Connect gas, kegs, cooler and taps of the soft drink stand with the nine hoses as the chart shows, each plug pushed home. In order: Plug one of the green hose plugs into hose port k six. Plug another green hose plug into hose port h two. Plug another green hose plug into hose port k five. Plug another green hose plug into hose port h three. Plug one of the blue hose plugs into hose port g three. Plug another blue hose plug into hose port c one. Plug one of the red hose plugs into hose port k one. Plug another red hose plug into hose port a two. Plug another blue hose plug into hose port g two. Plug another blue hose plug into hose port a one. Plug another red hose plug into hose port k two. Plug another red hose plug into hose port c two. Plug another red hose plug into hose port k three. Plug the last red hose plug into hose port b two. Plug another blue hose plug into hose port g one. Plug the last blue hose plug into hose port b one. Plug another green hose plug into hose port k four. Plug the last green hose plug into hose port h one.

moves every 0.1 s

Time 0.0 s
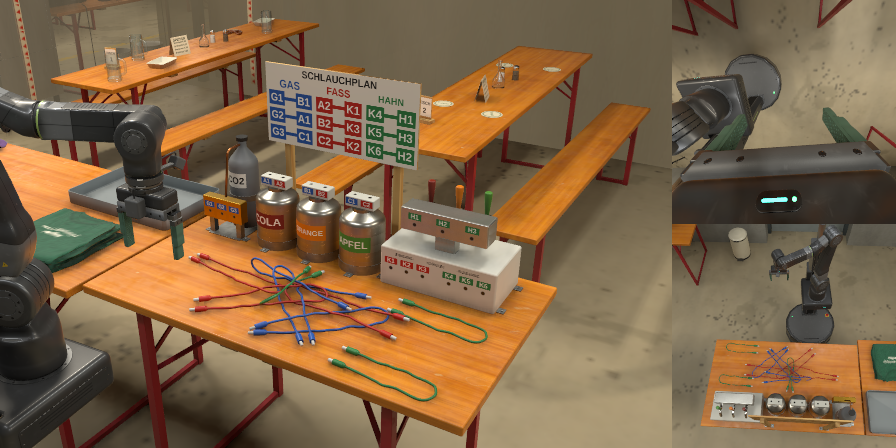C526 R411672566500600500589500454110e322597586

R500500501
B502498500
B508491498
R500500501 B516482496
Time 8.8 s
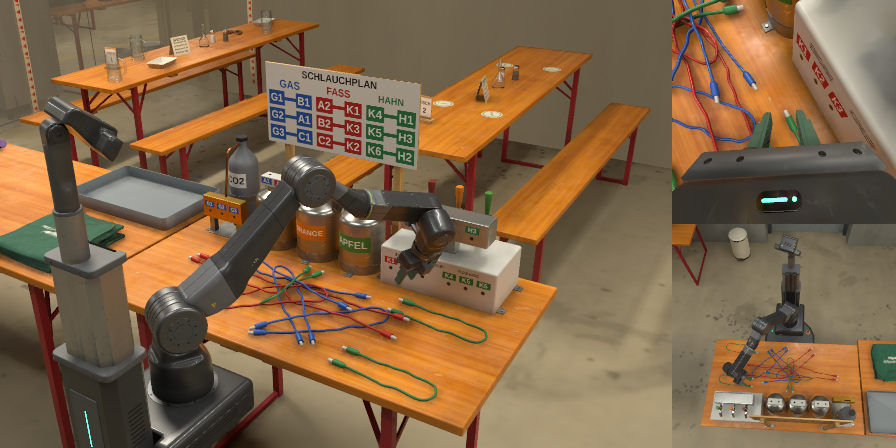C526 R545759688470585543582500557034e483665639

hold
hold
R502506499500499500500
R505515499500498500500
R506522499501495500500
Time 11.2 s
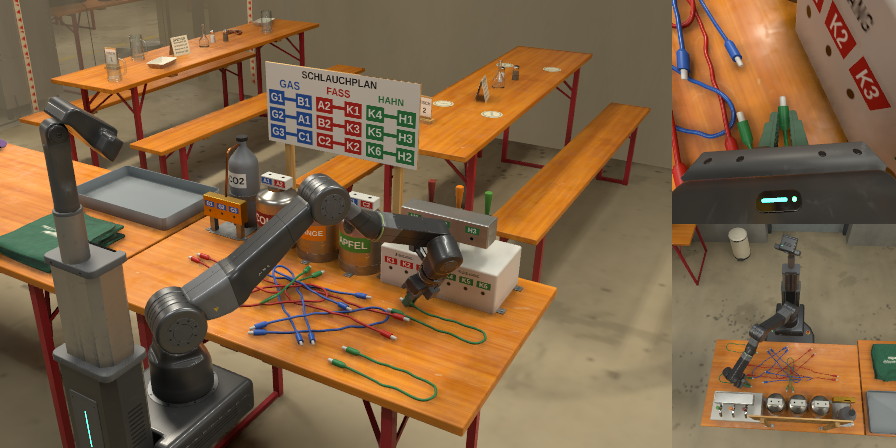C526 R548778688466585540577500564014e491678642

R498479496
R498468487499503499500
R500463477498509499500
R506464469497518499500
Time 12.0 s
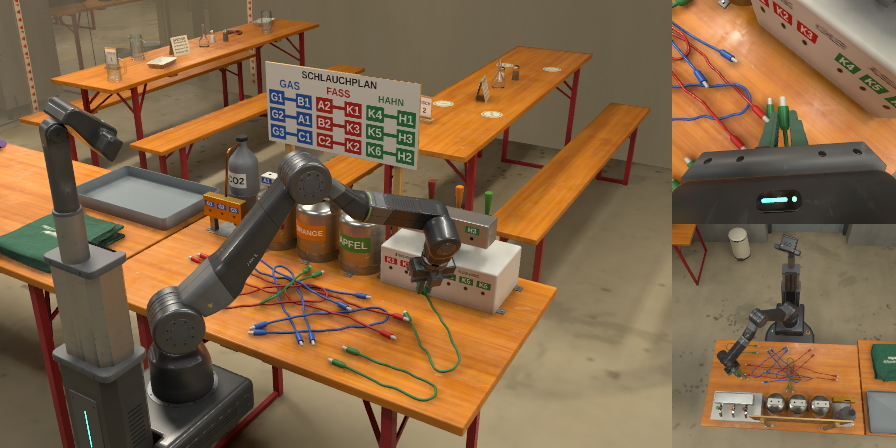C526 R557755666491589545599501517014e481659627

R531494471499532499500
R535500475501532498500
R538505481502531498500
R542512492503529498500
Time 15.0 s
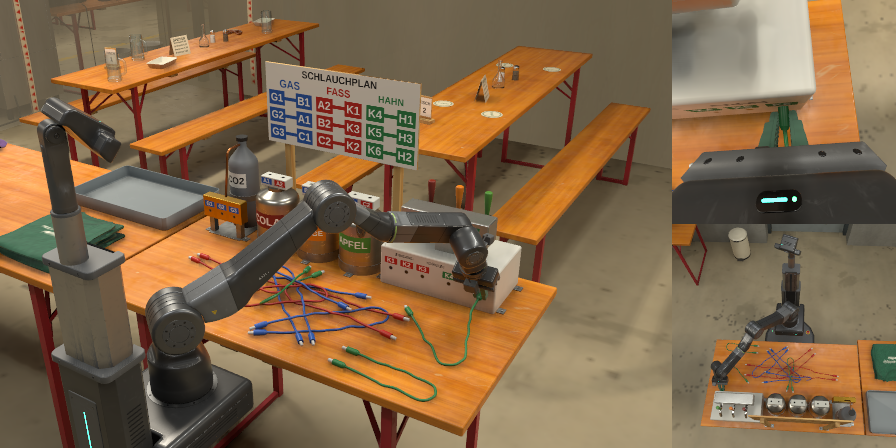C526 R596765675527585545585500448014e495679633

R506500512503501498500
hold
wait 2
R503500507502500497500
R500500503501500498500
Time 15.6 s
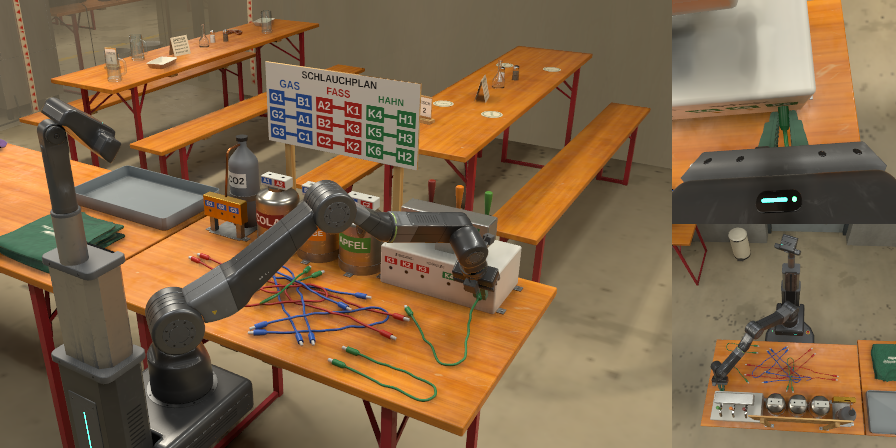C526 R596765675527586544585501448014e495679633

R499499500
R497499499500500500500
R497499499500500500500
hold
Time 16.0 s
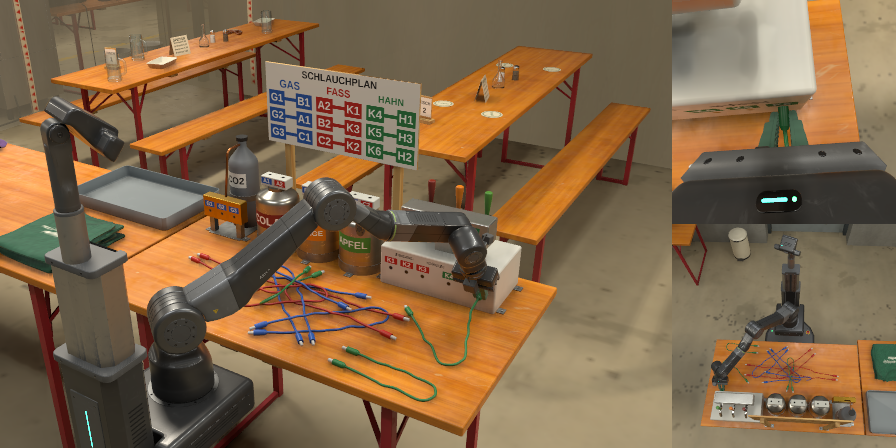C526 R596765675528585544585500447014e495677633

hold
R497499499500499500515
hold
hold
R497499498500500501500
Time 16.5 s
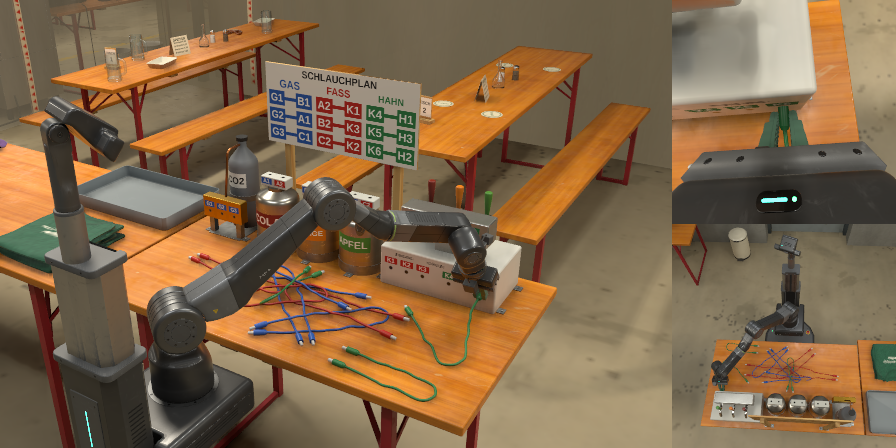C526 R596765675528585544585499448014e494677633

hold
hold
hold
hold
R495488494500500500505
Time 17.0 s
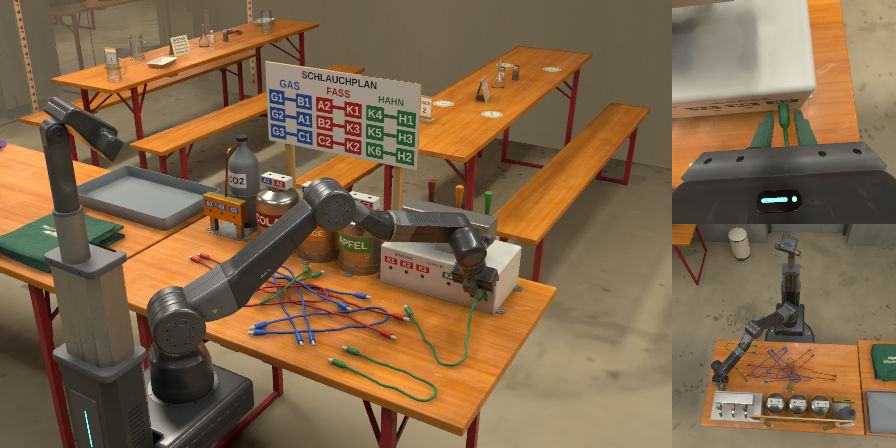C526 R595765674527585544585500447029e495677633

R489476487500499500500
R477467483499494500500
R463469484497488500500
R452477492495481500500
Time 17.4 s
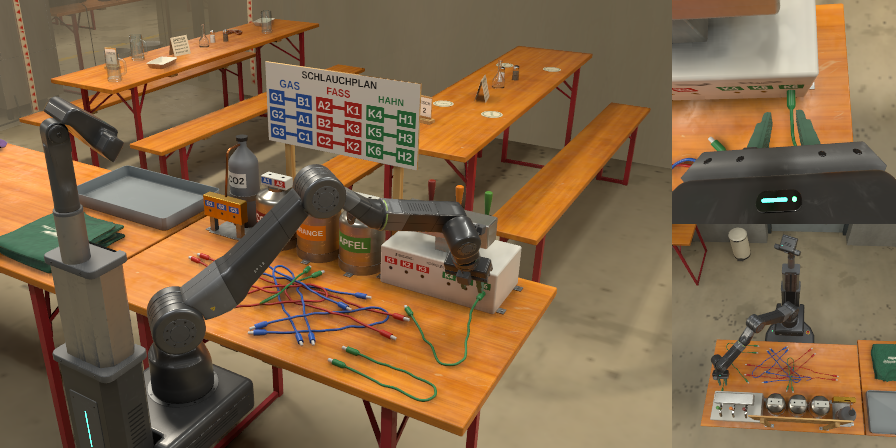C526 R586754668523586545589499455034e487666628

R445488503494475501500
R443497512494471502500
R444503517495469502500
R447508519497471501500
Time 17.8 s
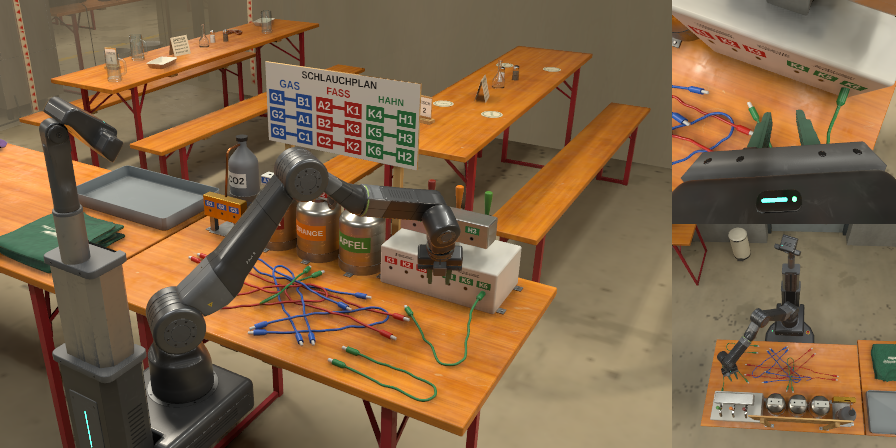C526 R564751672505590544600498493034e479657629

R451513520499474501500
R462517516499481501500
R475518511499488501500
R487511505500494501500
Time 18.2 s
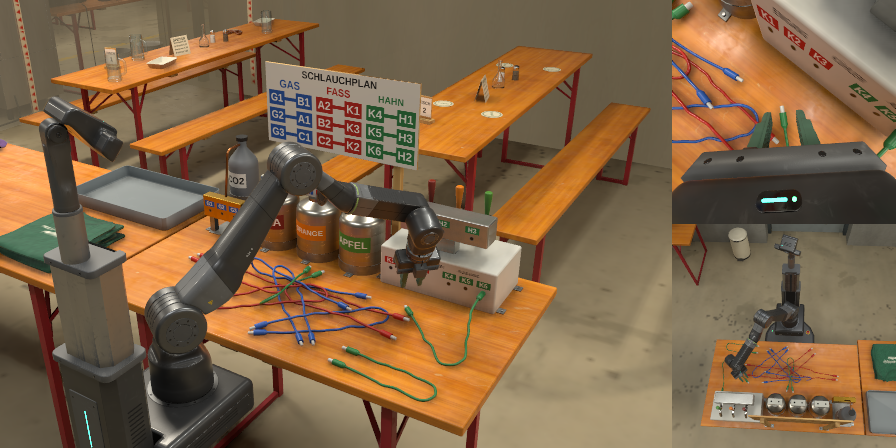C526 R548758679491591541598499522034e476656634

R495503501
hold
hold
R500507497
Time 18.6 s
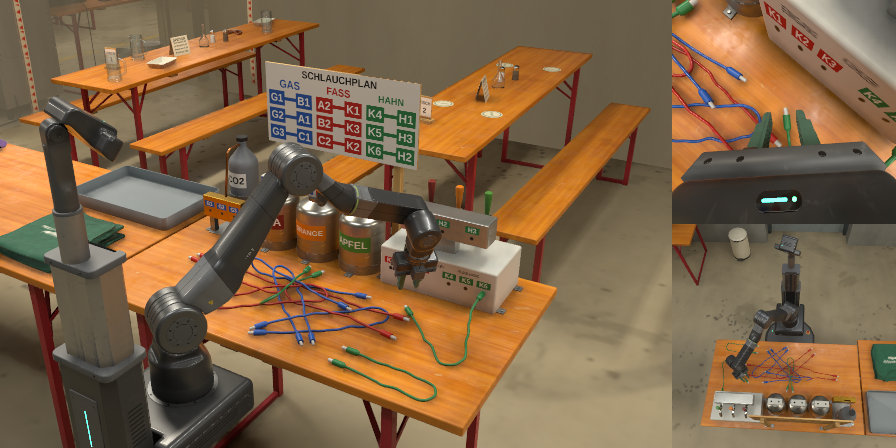C526 R547759680490590542597500524034e476656634

R502515494500499500500
R502522493
R502525493500498500500
R501526495
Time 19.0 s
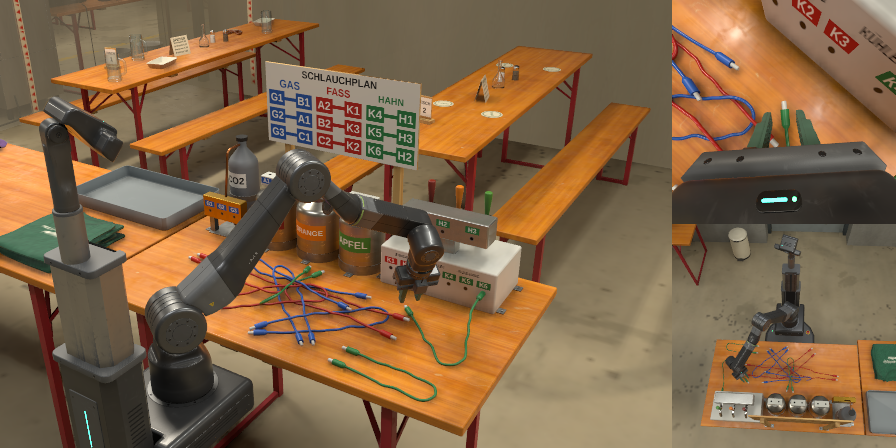C526 R548770677489590541597500526034e480660634

R500524497
R499518499
R499513499
R499508499
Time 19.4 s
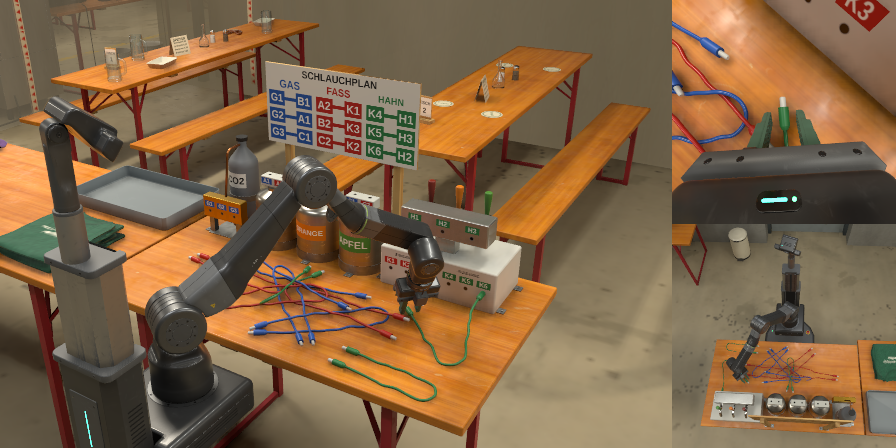C526 R548777676489590541597500526034e484665635

R499505500
R499501500
hold
hold
R499499500500500500466
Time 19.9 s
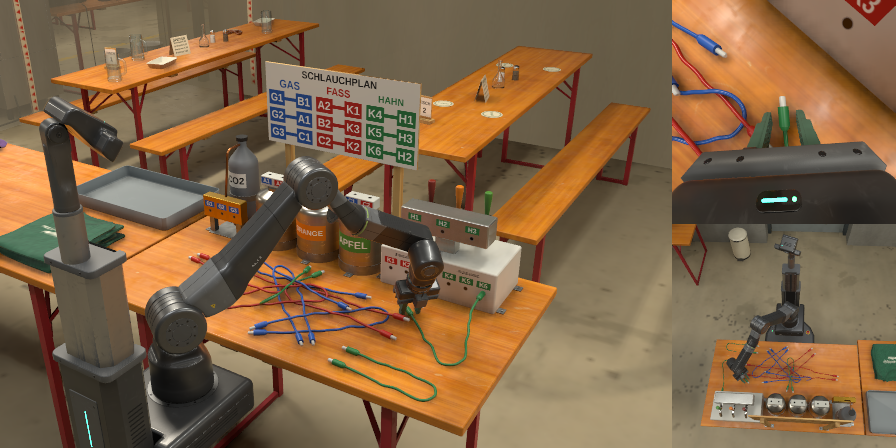C526 R548778676489590541597500526034e484665636

hold
hold
hold
hold
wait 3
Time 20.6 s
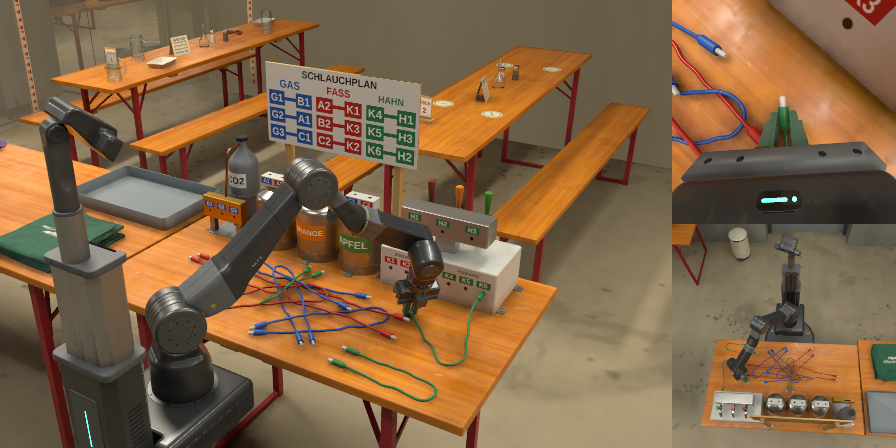C526 R548778676489590541597500526014e484665636

R499488499
R499476499500501500500
R500462498498506500500
R501453498497512500500
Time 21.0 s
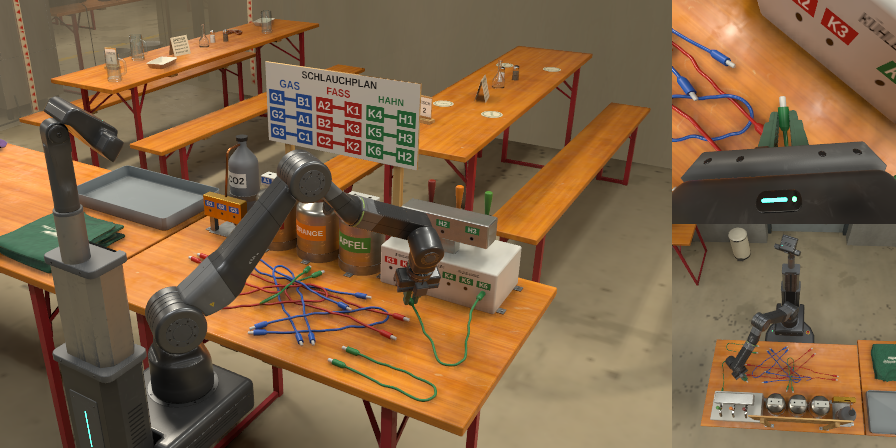C526 R548770676490591541597501522014e481661634

R502448498497519500500
R504448498497524500500
R507450500497526499500
R509452503499527499500
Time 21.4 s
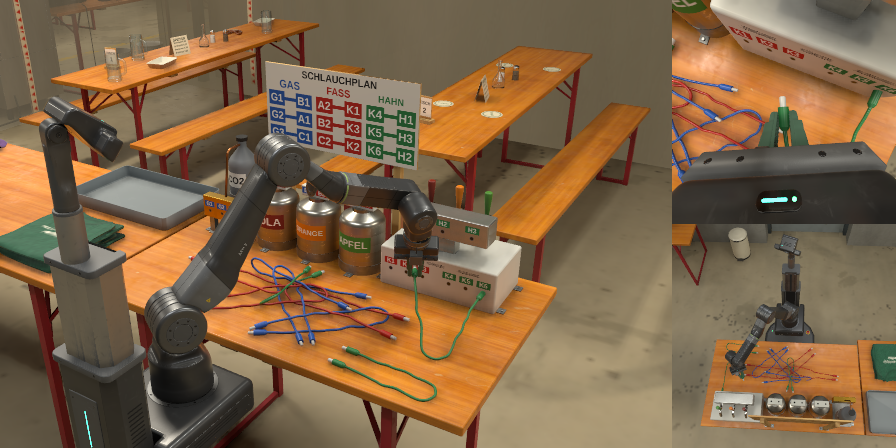C526 R551745676505593537599500485014e469650631

R513455509501527499500
R518460517502526499500
R522473527503522499500
R523486532503516498500
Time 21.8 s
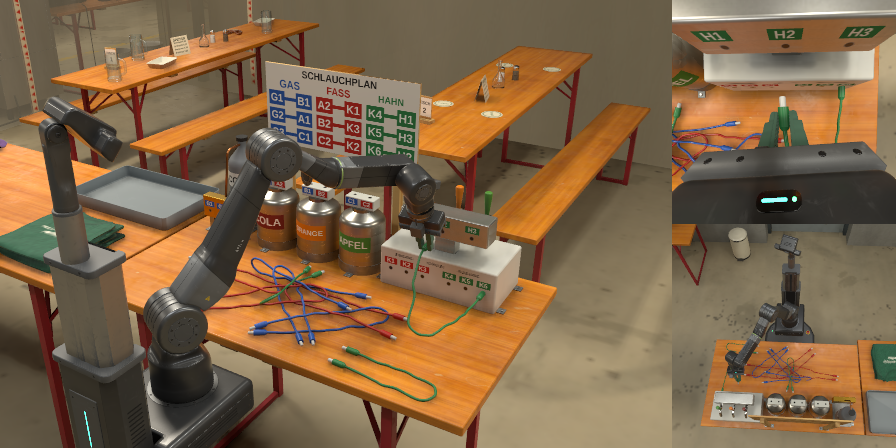C526 R560731684519591536588500452014e465647633

R519495529502509499500
R512498521
R505499510
hold
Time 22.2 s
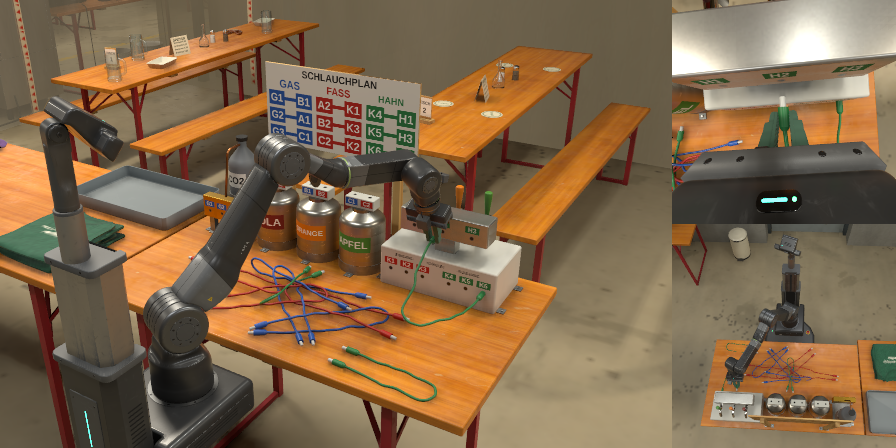C526 R565731692521591536585501447014e468652638

hold
R499499500
R499499501
R501499504
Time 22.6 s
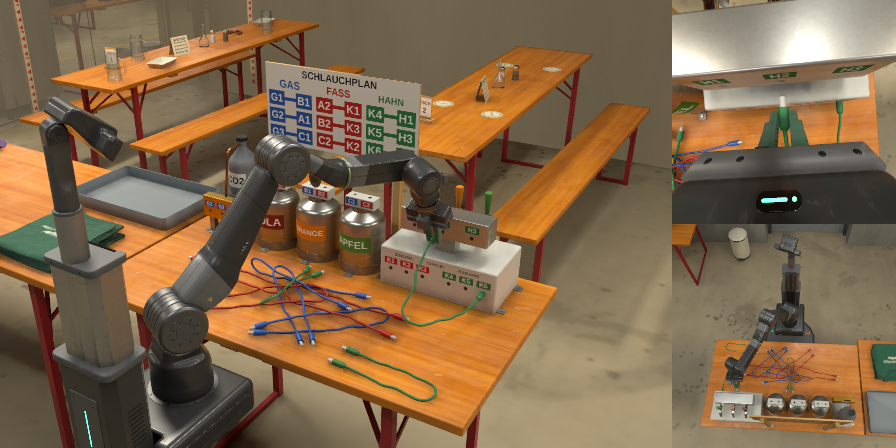C526 R565731692521591536585501448014e469652638

R504499508
R505499509
R504499509500500499500
R503499507
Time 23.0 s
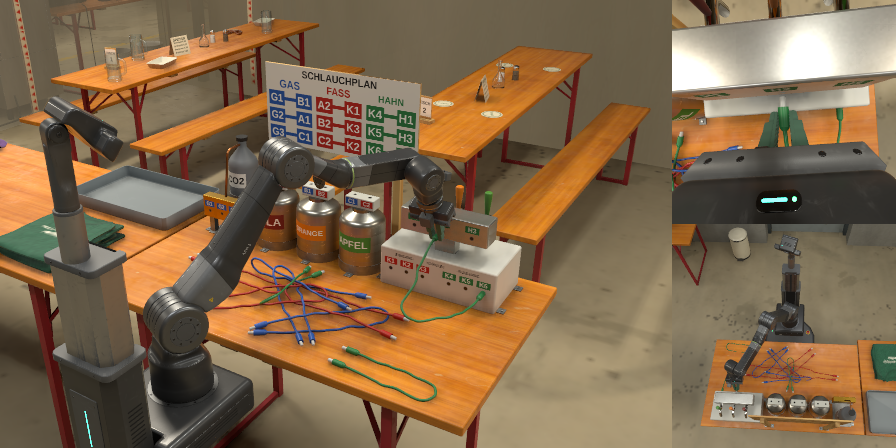C526 R567731696522591536585500448014e471655640

R503499507501500499500
R503498506
R503499507501500499500
R504499508
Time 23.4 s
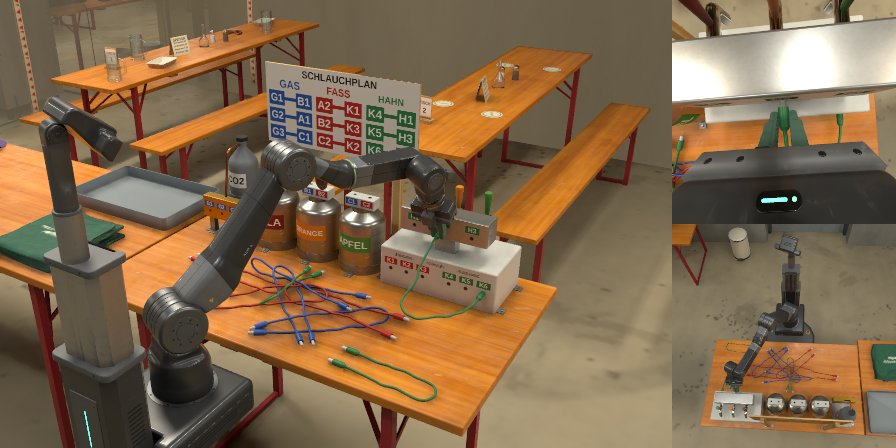C526 R569731698522590537585500448014e472657642

R504500509502500499500
R504499509
R505499510
R506499512
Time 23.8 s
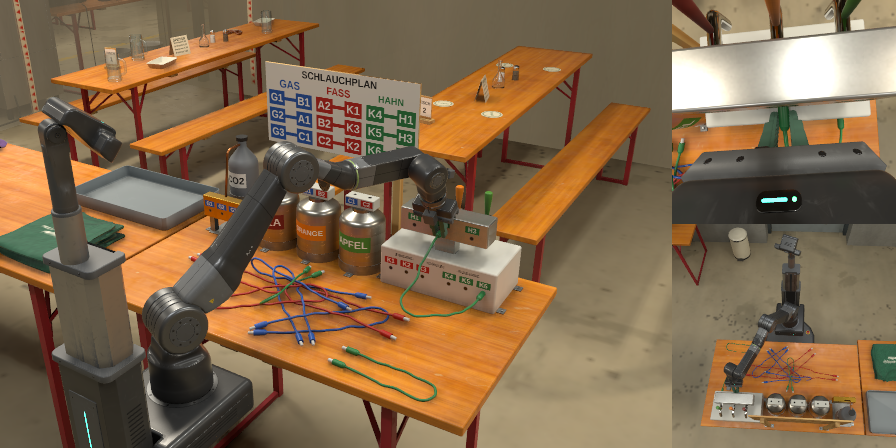C526 R570731700522590537585501448014e473659643

R505499510
R506500511
hold
hold
R503500506502500498500
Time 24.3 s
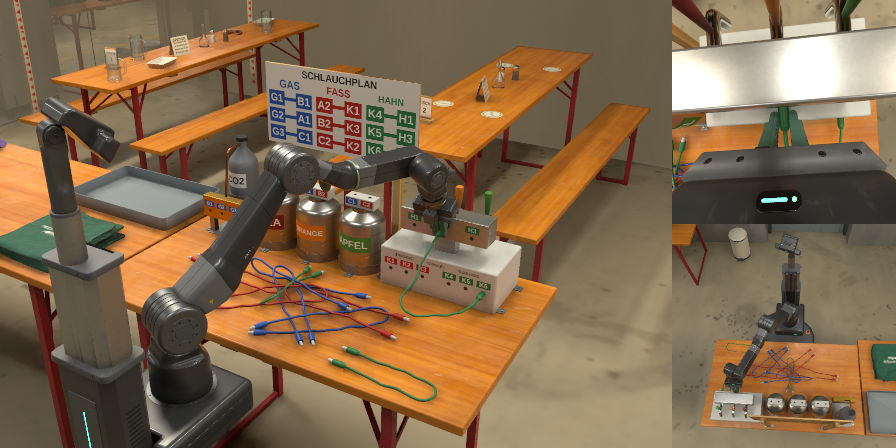C526 R570731700521591536585501448014e474660644

R500499502501500498500
R499499499500500499500
R497499498
R497499498
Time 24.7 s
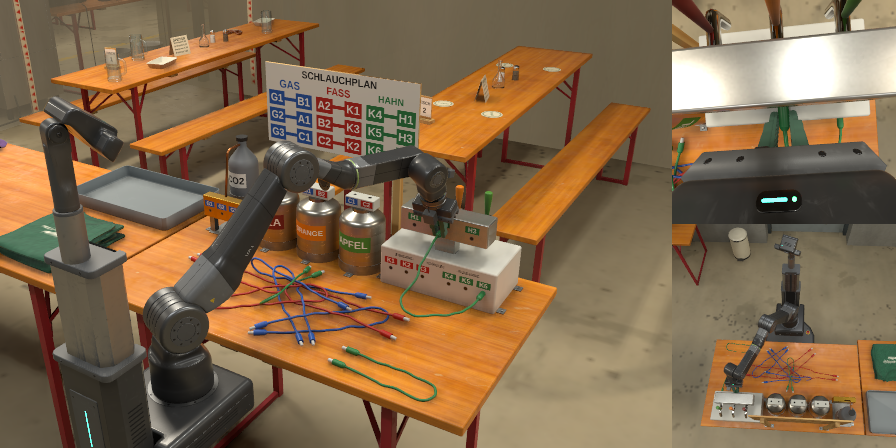C526 R570731700522591536585500448014e473658643

hold
hold
R497499498499500500515
hold
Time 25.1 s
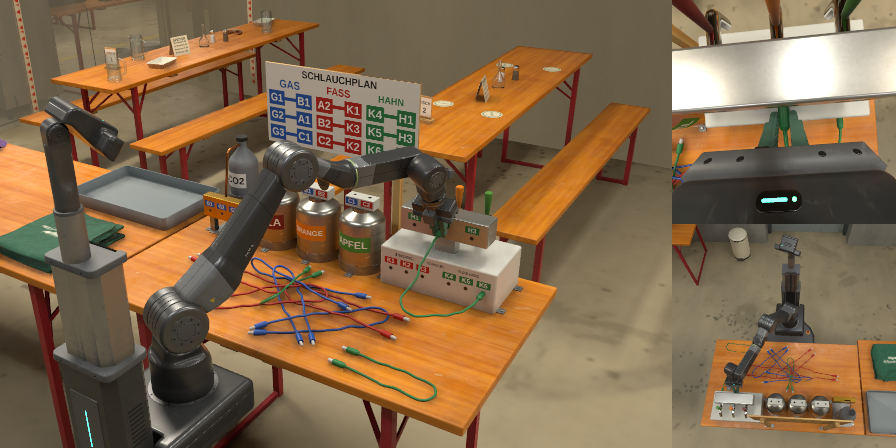C526 R570731700522591536585500447015e473658643

hold
hold
hold
hold
R496488495500500500504
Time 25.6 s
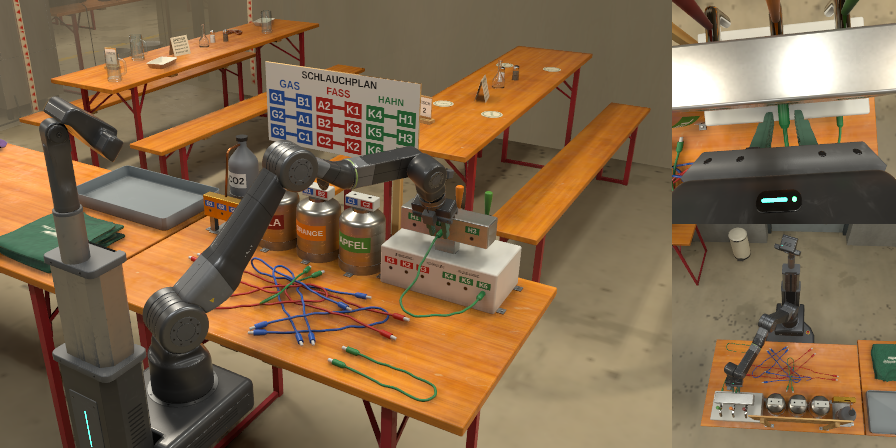C526 R570731699522591535585500448029e473658643

R490477491
R475476490
R460484494
R448495503
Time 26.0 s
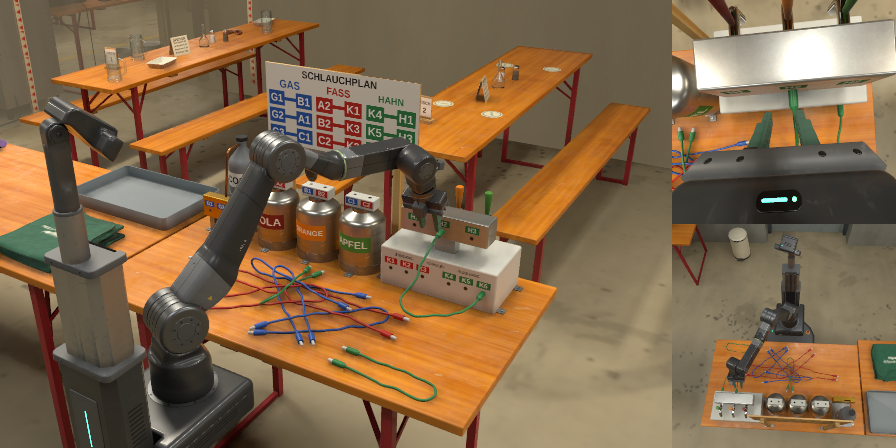C526 R560723696522591536585500448033e464649638

R442506512499500501500
R440514518
R442516521499499500500
R442517522
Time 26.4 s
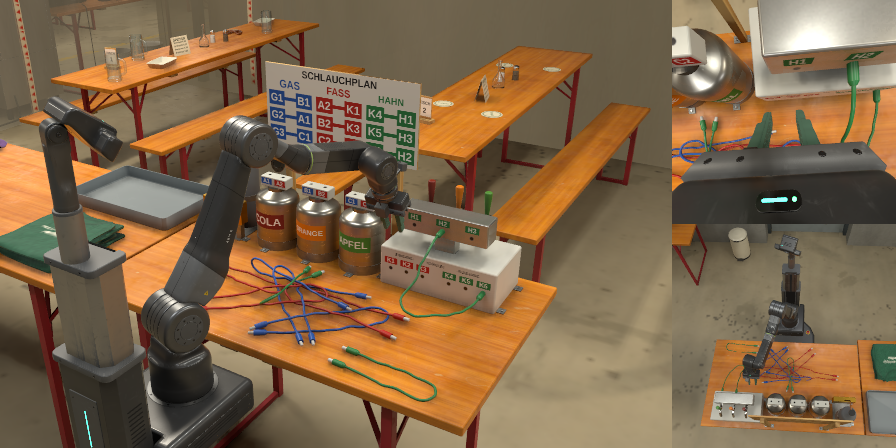C526 R536728703522591535585500448033e449641638

R442518524499498500500
R443519525499497500500
R444520525500497500500
R445521526501497500500
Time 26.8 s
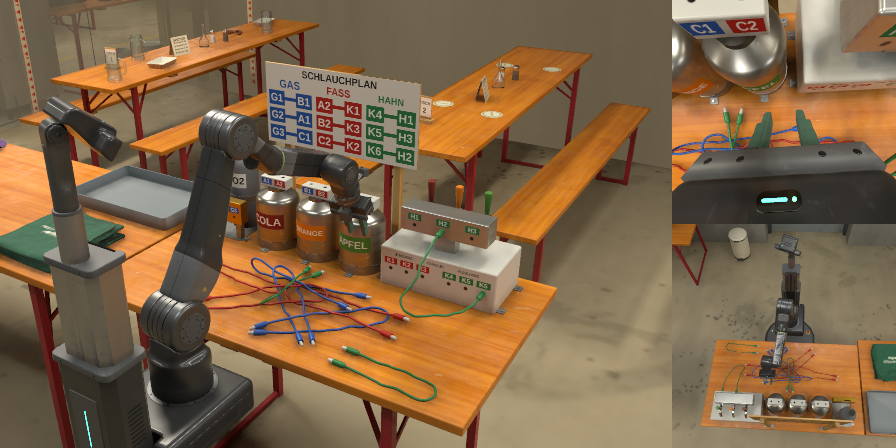C526 R515735713521592534587499450033e438638640

R445522526501496500500
R446524527501496500500
R448526527501496500500
R451527525502496500500
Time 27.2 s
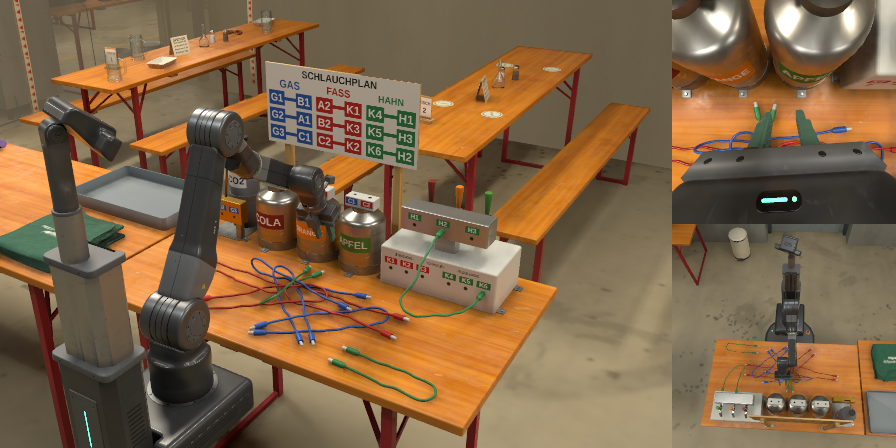C526 R489747726520591536589499455033e431638647

R457528522502496500500
R469526515501497501500
R481523509501498501500
R491513504
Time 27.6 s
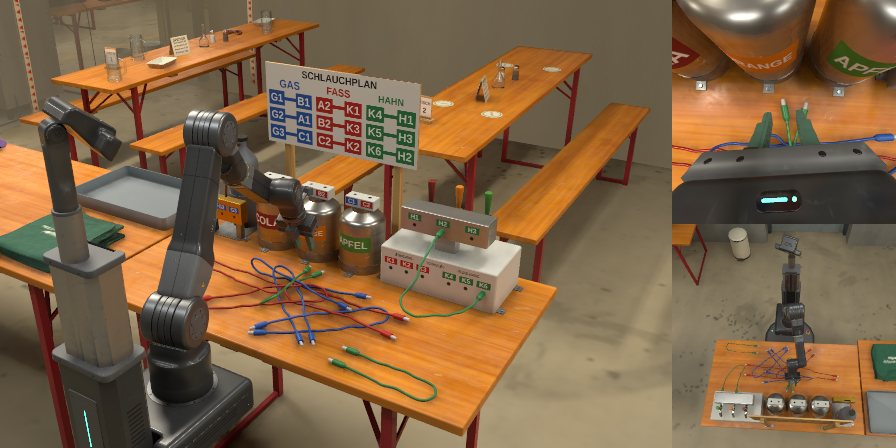C526 R476758734518590539591500459033e428642655

R497504500
hold
hold
hold
hold
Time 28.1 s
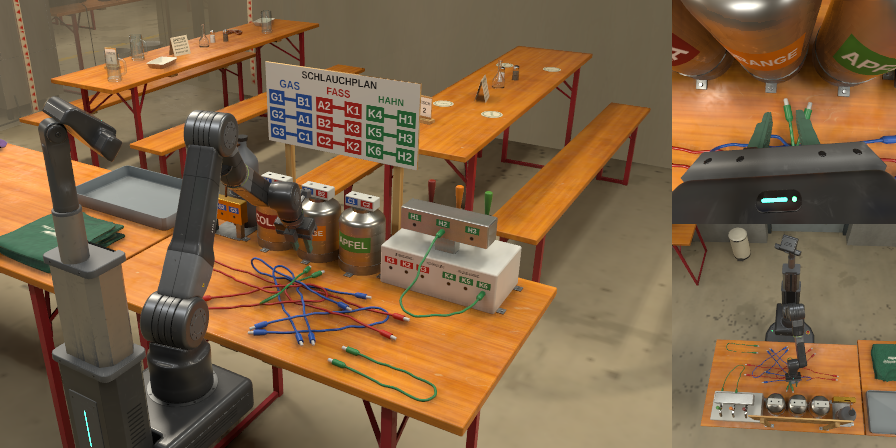C526 R475759734517590539591500459033e427642655

hold
R501500499
hold
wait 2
R501506500498498501500
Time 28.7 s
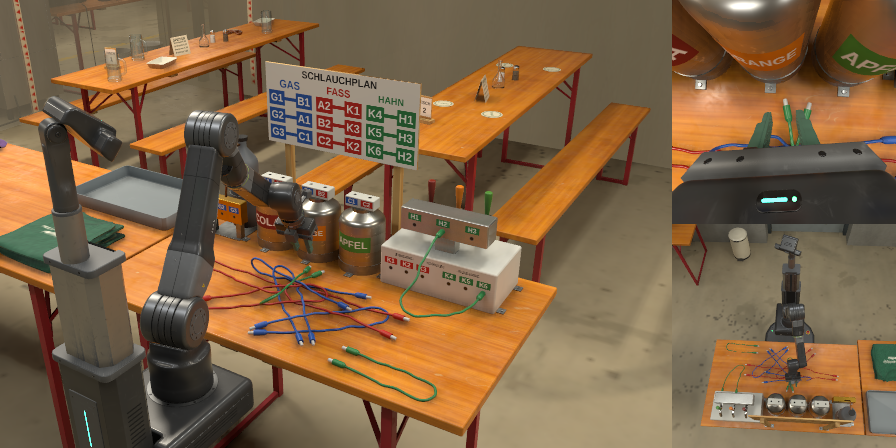C526 R475760734517590539591500460033e428642655

R503514501495497501500
R504521501492494503500
R503523499490492504500
R503524499491494503500
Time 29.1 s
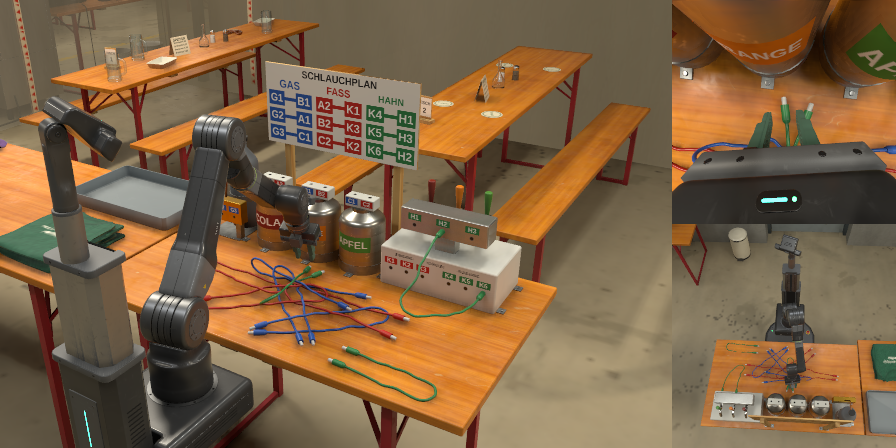C526 R477768734511595530594500467033e432648662

R501523499494497502500
R500518499
R500512499
R499508499
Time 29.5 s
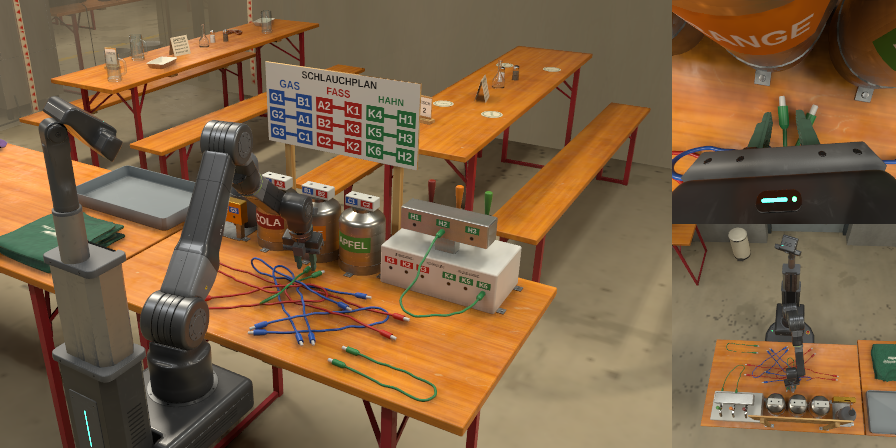C526 R477776734508596526595500470033e434652667

R499505499
hold
R500500499
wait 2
R500499499500500500466
hold
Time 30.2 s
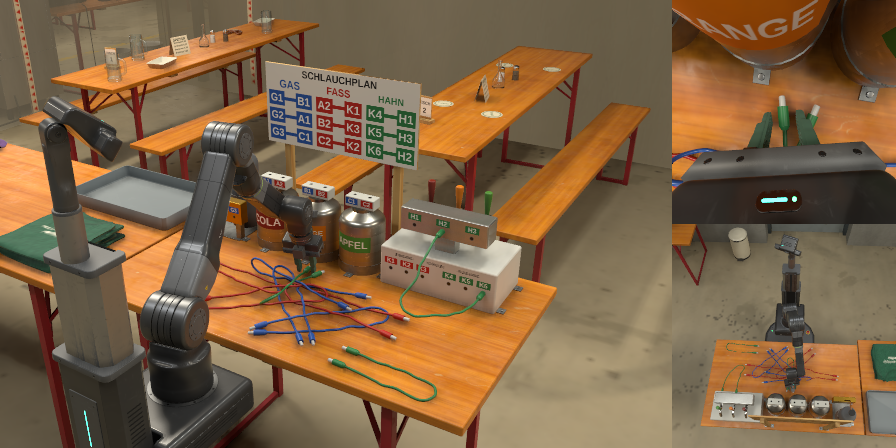C526 R477778734508596526595500470033e434653668

hold
hold
hold
hold
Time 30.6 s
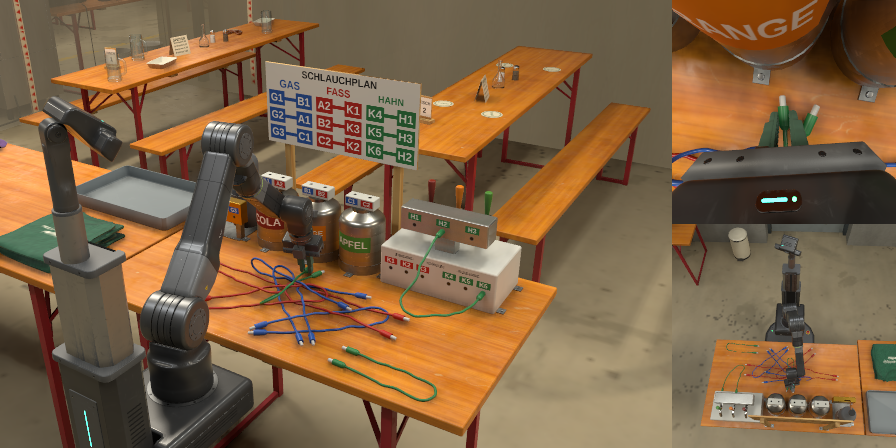C526 R477778734508596525595500470014e434653668

hold
hold
R499487499
R499472499
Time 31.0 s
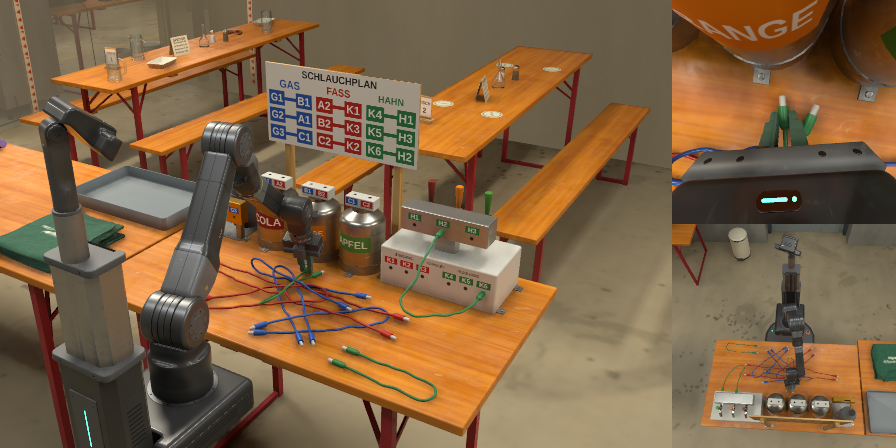C526 R477776734508596526595500470014e434652667

R499454498
R499442497
R498431495502501499500
R497426493503501499500
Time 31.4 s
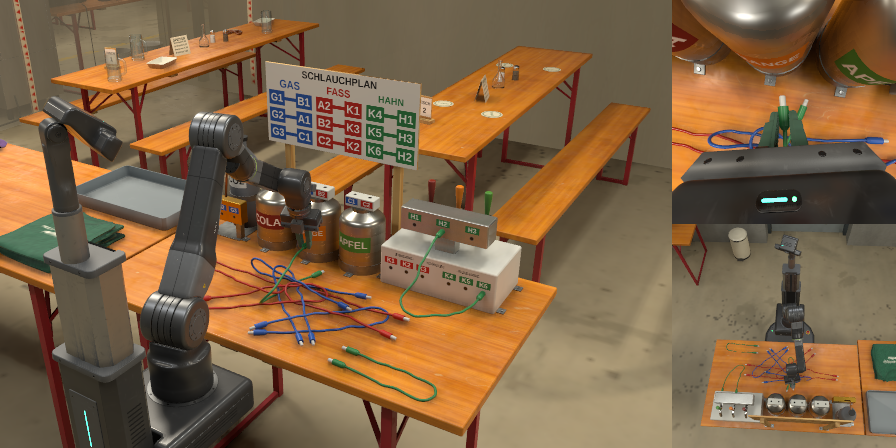C526 R476753733509596527595500469014e429642654

R496423491504502499500
R496423490506502498500
R496423489508502497500
R496423488509503497500
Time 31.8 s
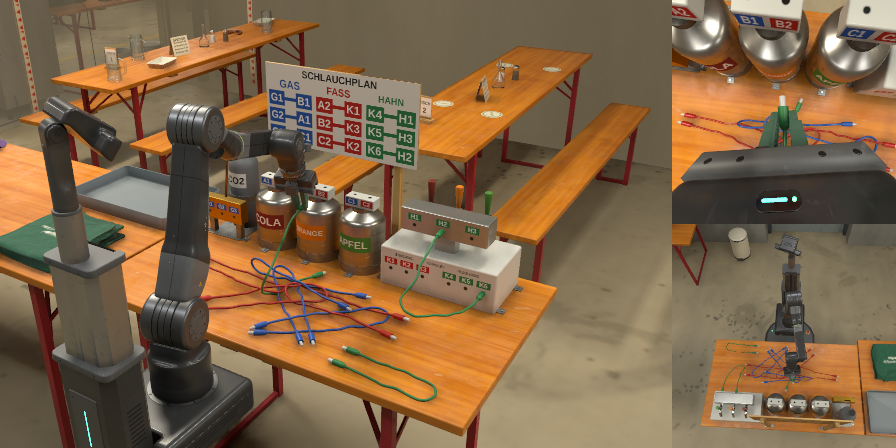C526 R475724730512593534594500467014e421632635

R496423487510503497500
R496423485511502496500
R497423484511502495500
R497424483511503496500
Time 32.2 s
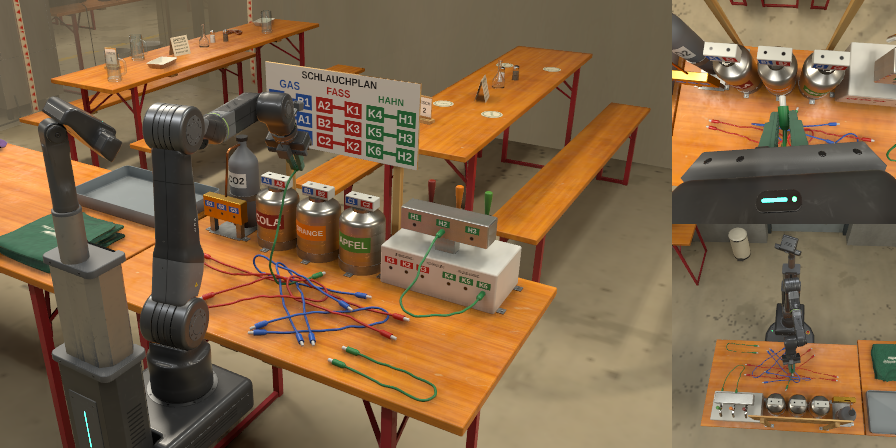C526 R473687723520585548593500463014e414627616

R497424482510503496500
R497424479509503496500
R498425477508503496500
R499426475507503497500
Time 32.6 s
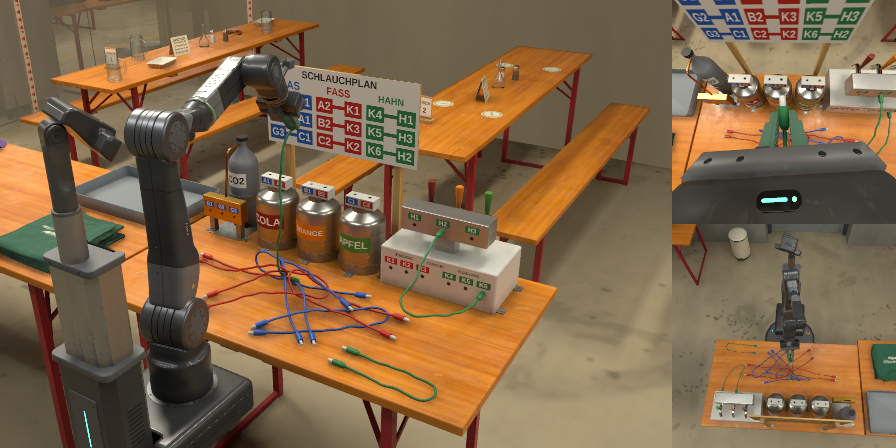C526 R472659716526577558591500459014e409625602

R501428473506503498500
R502429470504503498500
R505433465502503499500
R510440459501503499500
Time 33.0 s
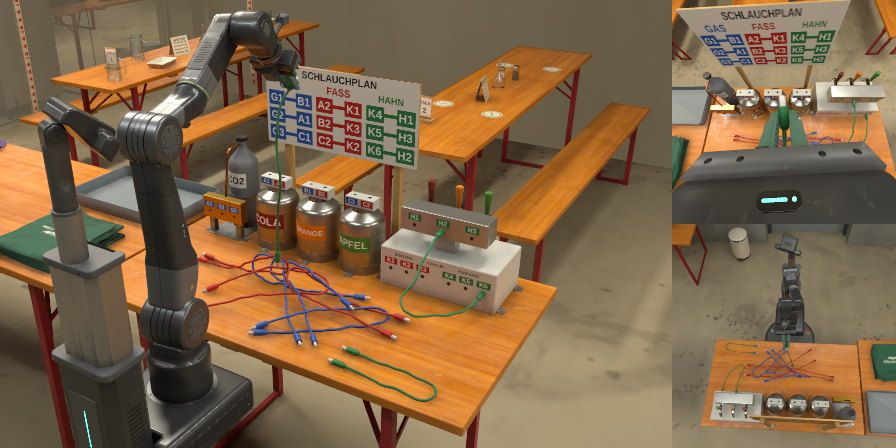C526 R473624702532572562589500455014e407625598

R519457451501503499500
R527478446501503499500
R533508448501503500500
R537534454501502500500
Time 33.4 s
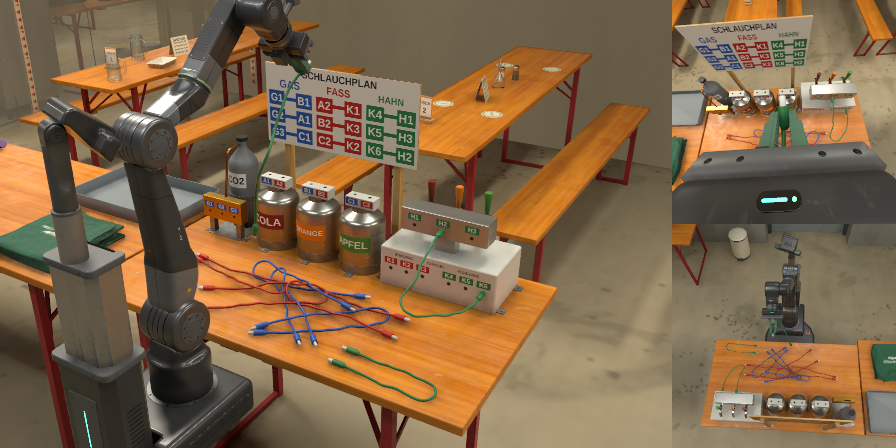C526 R481613683535570562587500452014e403626595

R539550460501502499500
R539555464500503499500
R539559468499503500500
R539561471498502501500
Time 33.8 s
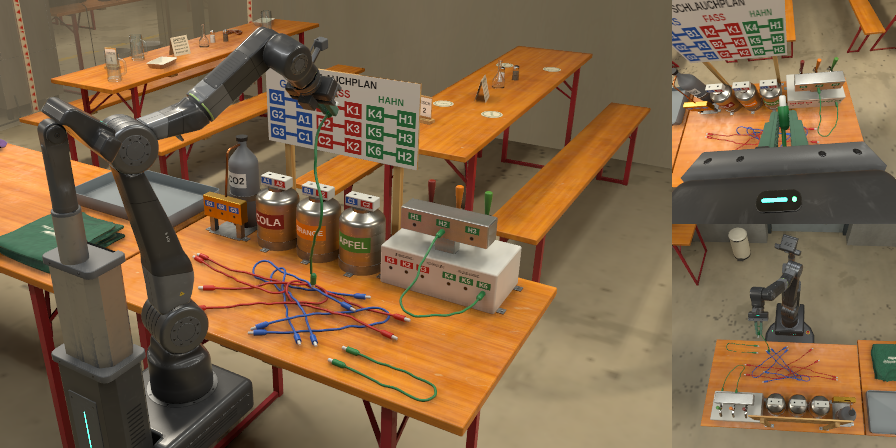C526 R499637664537569562586500449014e396626593

R539563474497502501500
R539565476495501502500
R539566479494500503500
R539566481493500504500
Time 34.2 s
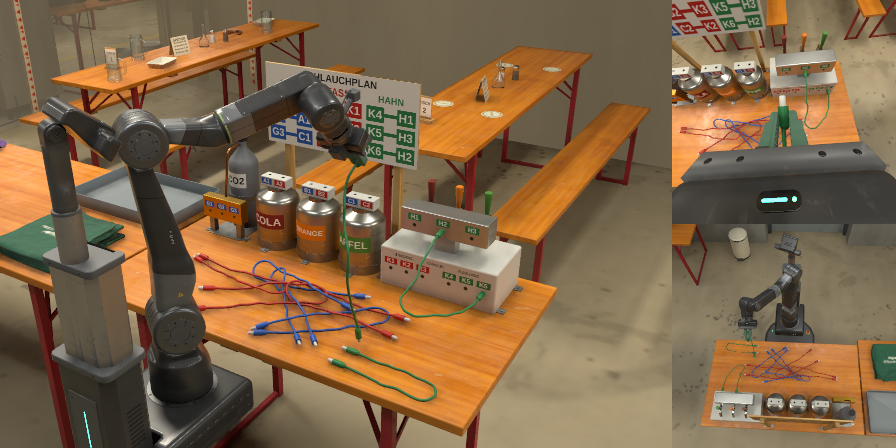C526 R513660654536572559585500448014e404625599

R538566484493501504500
R538567487492501504500
R538568491492501504500
R538567494492500505500
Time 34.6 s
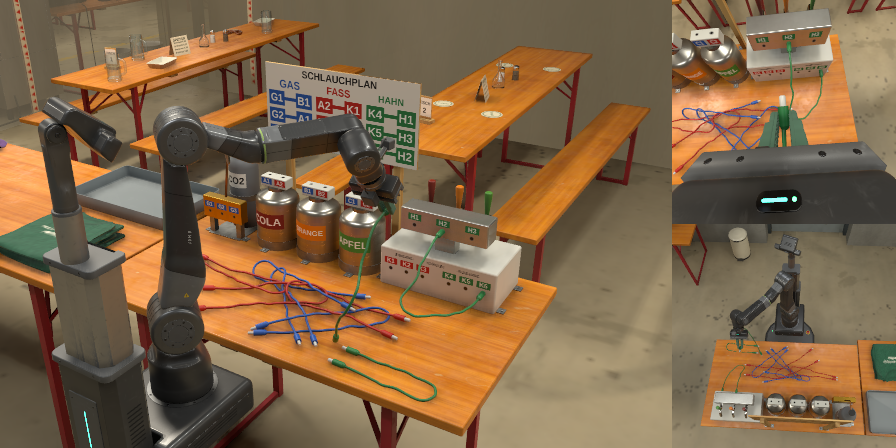C526 R530689648531580551585500448014e423627605

R538567497492500505500
R538567501492500504500
R537566506493500503500
R537564510494501503500
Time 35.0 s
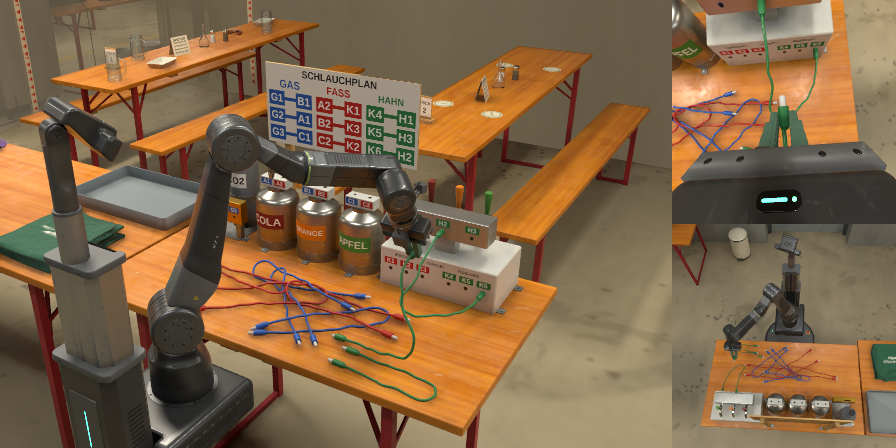C526 R549721647524588541585501448014e448634613

R538563515495501502500
R537562520496500501500
R537559527497500501500
R536555533
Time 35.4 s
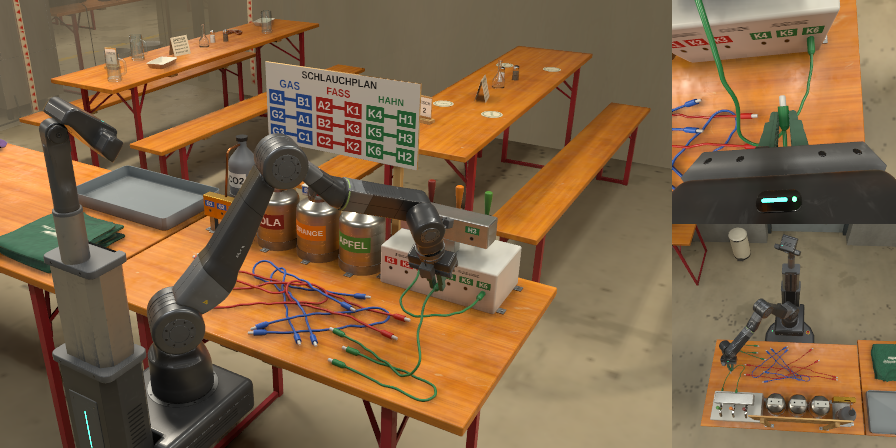C526 R563745653521591536585500448014e472649623

R533546537
R528534538
R521520533
R515510526
